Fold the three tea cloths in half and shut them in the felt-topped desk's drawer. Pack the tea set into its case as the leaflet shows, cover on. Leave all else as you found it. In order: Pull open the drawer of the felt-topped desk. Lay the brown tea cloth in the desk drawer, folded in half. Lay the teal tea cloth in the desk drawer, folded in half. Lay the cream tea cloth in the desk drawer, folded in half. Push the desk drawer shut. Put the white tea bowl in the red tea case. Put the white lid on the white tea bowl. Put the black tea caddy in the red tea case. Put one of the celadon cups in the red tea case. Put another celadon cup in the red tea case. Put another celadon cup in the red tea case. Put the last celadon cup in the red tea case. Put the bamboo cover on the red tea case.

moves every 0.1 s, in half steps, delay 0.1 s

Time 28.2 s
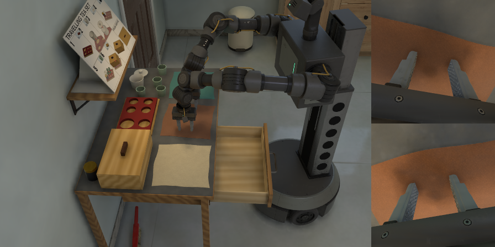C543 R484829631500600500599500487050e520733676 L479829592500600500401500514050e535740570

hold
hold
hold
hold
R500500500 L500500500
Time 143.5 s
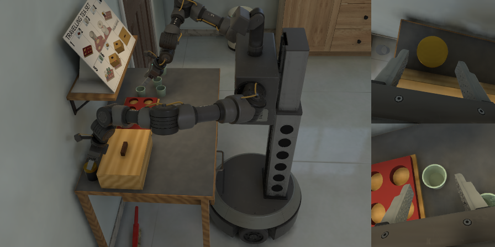C543 R423806667436577506509500600066e481725715 L378805524458591504509500600074e466730504

L494514501
L494520501
L491526500
L488530499
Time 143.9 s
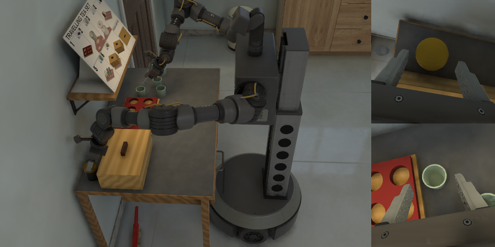C543 R423806667436577506509500600066e481725715 L377808524458591504509500600074e465732505

L488532499
L487532500
L489528501
L491524500
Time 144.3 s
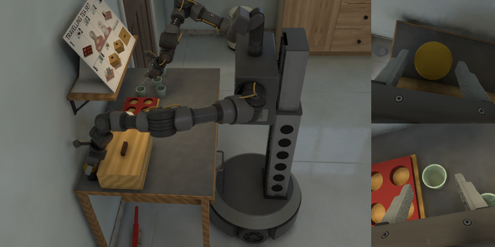C543 R423806667436577506509500600066e481725715 L374815524458591504509500600074e463737508

L494518501
L496510500
L498504501499500498500
L500502500
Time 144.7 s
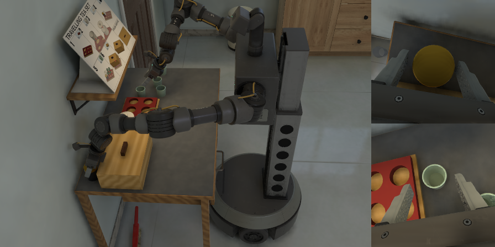C543 R423806667436577506509500600066e481725715 L373818524458591504509500600074e462739509

hold
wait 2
L500498500500500500496
hold
hold
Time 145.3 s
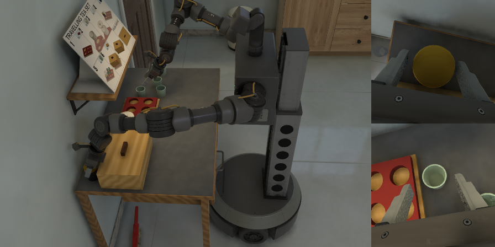C543 R423806667436577506509500600066e481725715 L373818524459591504509500600072e462739510

L500500500500500500496
hold
L500500500500500500496
hold
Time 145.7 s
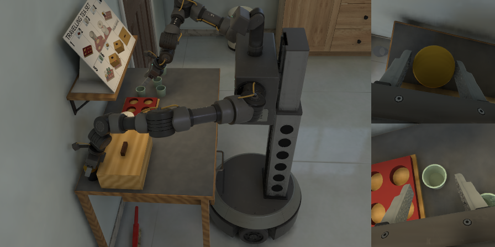C543 R423806667436577506509500600066e481725715 L373818524459591504509500600066e462739510

L501500502500500500496
hold
L500500500500500500496
hold
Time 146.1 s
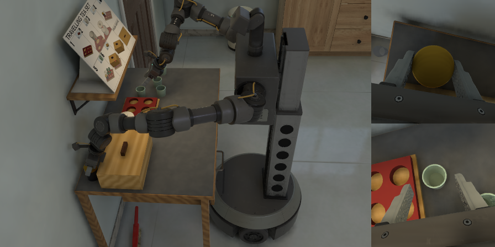C543 R423806667436577506509500600066e481725715 L373818524459591504509500600058e462739510

L500500500500500500496
hold
L502500499501500502505
hold
L500500500500500500500
L500500500
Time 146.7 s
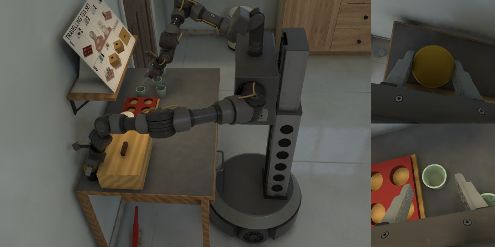C543 R423806667436577506509500600066e481725715 L373818524458591504509500600057e462739509

hold
L500498500
L500492500
L500482500
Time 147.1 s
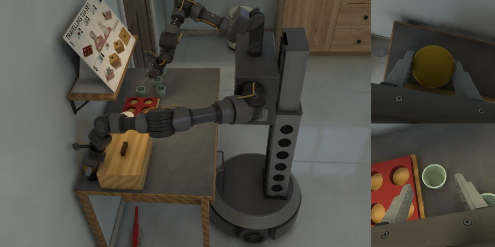C543 R423806667436577506509500600066e481725715 L373818524458591504509500600057e462739510

L501464502
L503450501
L503436501
L502430499
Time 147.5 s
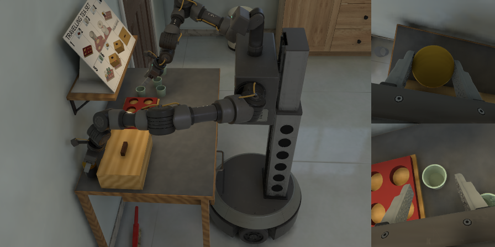C543 R423806667436577506509500600066e481725715 L374811524458591504509500600057e462736509

L503426501
L504426500
L512432501
L523440498
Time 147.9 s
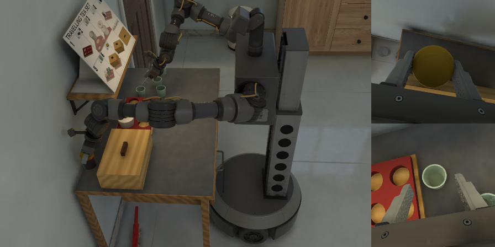C543 R423806667436577506509500600066e481725715 L375795524458591504509500600057e465726510

L545456496
L564472496501500502500
L584486495e555474420
L597496493500500500500
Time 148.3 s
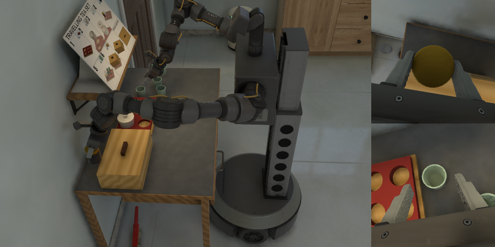C543 R423806667436577506509500600066e481725715 L384789524457590503509500600057e470721503

L603500493
L604502494
L604502494
L601502498
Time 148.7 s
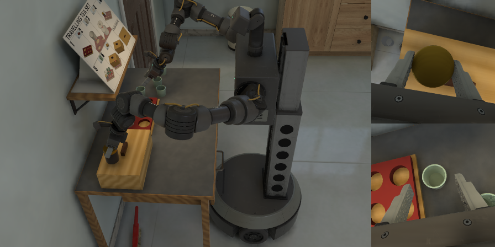C543 R423806667436577506509500600066e481725715 L404789523457590503509501600057e482719487

L591502509e541496460
L577504527e526490481
L555502554
L539504577
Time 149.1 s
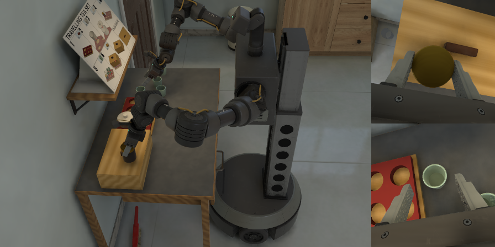C543 R424806667436577506509500600066e481725715 L421789525457590503509500600057e490718478

L524502597
L517504605
L514502608e450468582
L514502608e455468586
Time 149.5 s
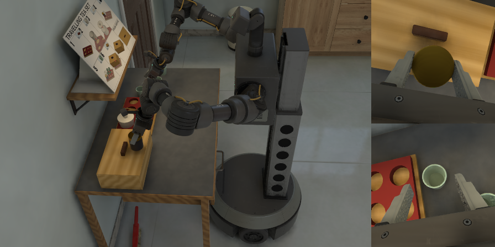C543 R423806667436577506509500600066e481725715 L426790547458591503509501600057e481713492

L514500608e456472592
L516502608e458480593
L514502608e461482599
L514504607e466486601
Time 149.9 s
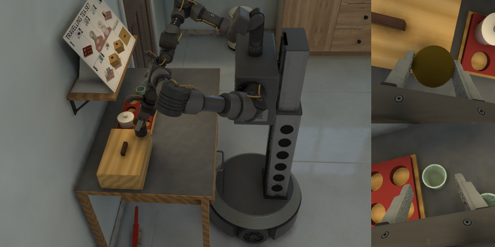C543 R423806667436577506509500600066e481725715 L429790568458591503509501600057e473708511

L507508603e470492599
L504516596e473502595
L496526588e472512589
L490536580e473522582
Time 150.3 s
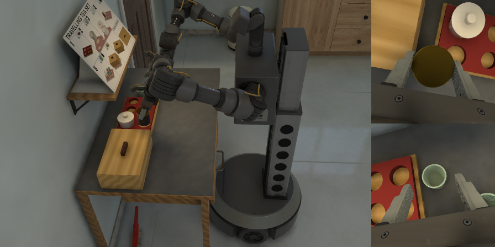C543 R423806667436577506509500600066e481725715 L430793585458591503509501600057e468707525

L483542570e477528571
L482546560
L484544545
L489540532
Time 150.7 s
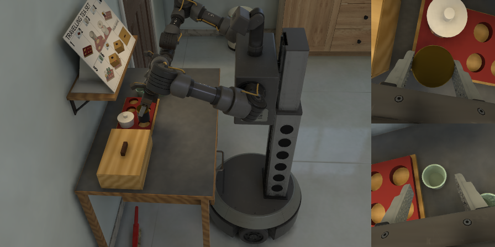C543 R423806667436577506509500600066e481725715 L427801599458591503509501600057e464712541

L491536518
L495530509
L497522504
L498514501
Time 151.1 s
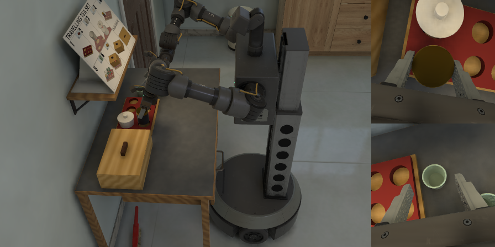C543 R423806667436577506509500600066e481725715 L425809602458591503509500600057e461719546

hold
hold
hold
L503502501
L503506501
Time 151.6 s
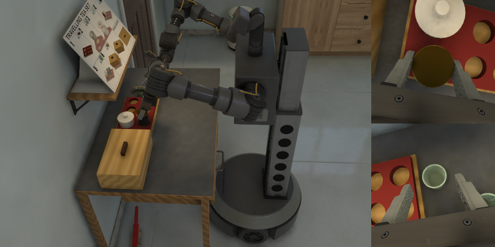C543 R423806667436577506509500600066e481725715 L425809602458591503509500600057e460720546

L503510501
L502512499502500499500
L500514500
L499516498
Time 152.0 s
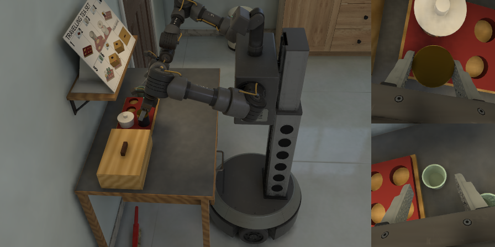C543 R423806667436577506509500600066e481725715 L425812603458591504509500600057e460721546

L500516500
L502514499
L502510499
L500508500
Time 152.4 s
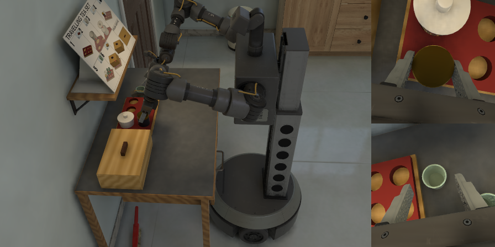C543 R423806667436577506509500600066e481725715 L425815603458591504509500600057e459723546

hold
L500504500
hold
hold
L500502500500500500515
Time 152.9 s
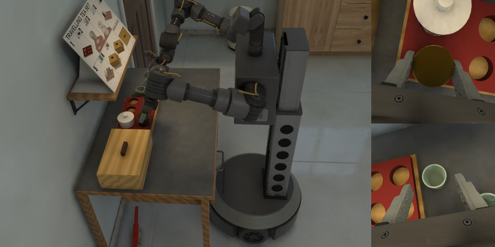C543 R424806667436577506509500600066e481725715 L425815603458591504509500600057e459724547

L500500500
hold
hold
hold
R500500500 L504492498
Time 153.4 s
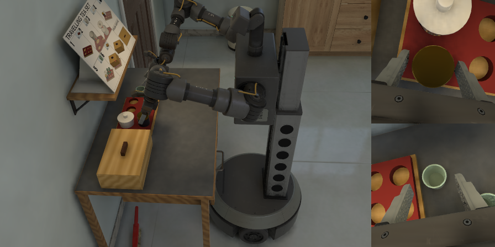C543 R423806667436577506509500600066e481725715 L425815603458591504509500600072e459724547

L506484499
R498504501 L513472498
R498504501 L516460497
R498506501 L518450491501500502500
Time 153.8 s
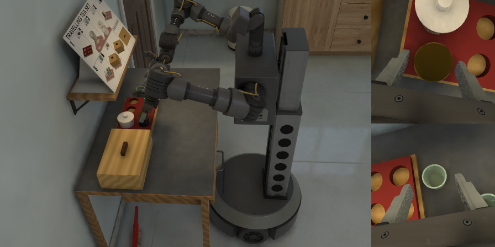C543 R423807667436577506509500600066e481725715 L427811602458591504509500600072e460722546

R497508499 L518448482500500504500e517458481
R496512500 L513452463501500506500e520456464
R494514501 L505460446501500511500
R494516501 L498470426501500515500
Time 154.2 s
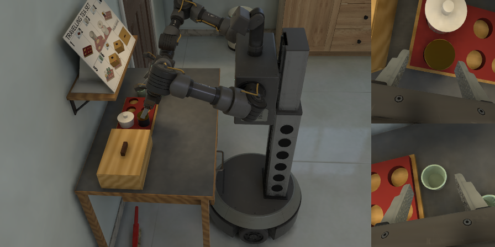C543 R422809667436577506509500600066e481727715 L430801597455589504509500600072e463714542

R493516499 L493476412502500519500
R493516499 L490478405501500521500
R493516499 L490478405501500521500
R494516501 L491480407501500521500
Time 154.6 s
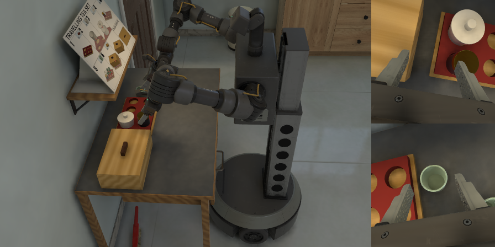C543 R421812667436577506509500600066e480730715 L428796578442581506509500600072e467711521

R492516502 L491482411502500519500e532504409
R491516500 L490488418502500517500e530510419
R491516500 L488490428502498517500
R492516502 L488498439501498515500
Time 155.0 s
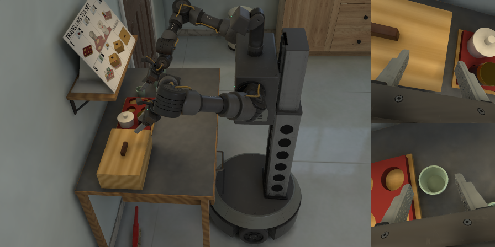C543 R419815667436577506509500600066e479733715 L426793562432573507509499600072e473713504

R490514503 L487502444501500515500
R490514503 L486502447501500515500
R491514500 L486502447501500515500
R491514500 L486502447502500513500
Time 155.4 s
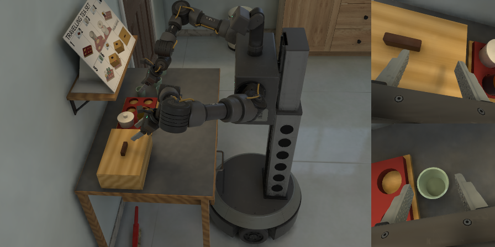C543 R417818667436577506509500600066e478734715 L423793552426567507509500600072e477718494

R489514501 L485502450502500513500
R490512503 L486502453502500513500
R492512502 L490502460501500511500
L492502470500500509500
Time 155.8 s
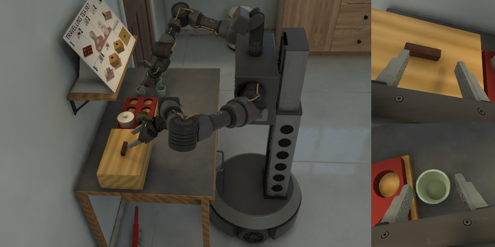C543 R415821668436577506509500600066e478737715 L421794542420560507509500600072e483727481

R497504499 L496500482
R498502501 L498500492
L501498497501500502500
L500500500
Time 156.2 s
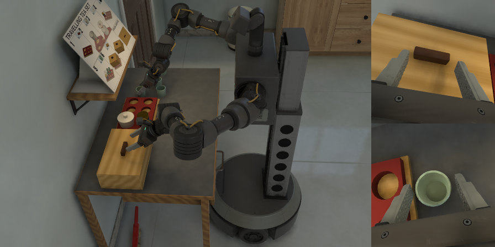C543 R415822667436577506509500600066e477738715 L420794539419558507509500600072e487731476

hold
hold
R500500500500502500497
hold
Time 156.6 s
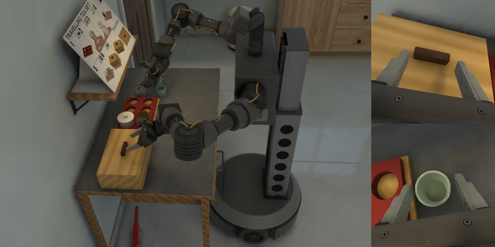C543 R415822668436577506509500600063e477738715 L420794539418557508509500600072e487731475

R502500499500500500497
hold
R500500500500500500497
hold
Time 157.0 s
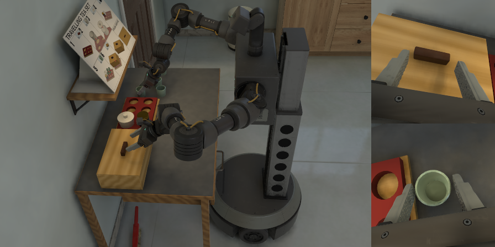C543 R415822668436577506509500600057e477738715 L420794539418557508509500600072e487732475

R500500500500500500497
hold
R500498500500500500497
hold
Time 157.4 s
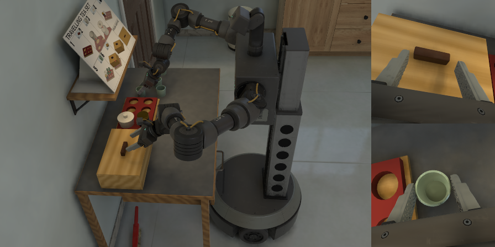C543 R415822667436577506509500600051e477738715 L420794539418557508509500600072e487731475

R500500500500500500497
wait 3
R500492500
R500484500
R500470500
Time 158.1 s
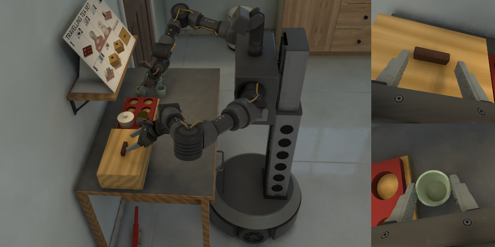C543 R415822668436577506509500600051e477738714 L420794539418557508509500600072e487731475

R501462497e506470499
R498454487e504464489
R494456474e498466477
R486466453e487474455
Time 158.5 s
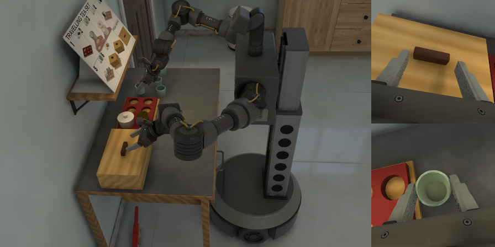C543 R415815667436577506509500600051e478733714 L420794539418557507509500600072e487732475

R482478435
R479490419
R476496409
R475500407499500503500
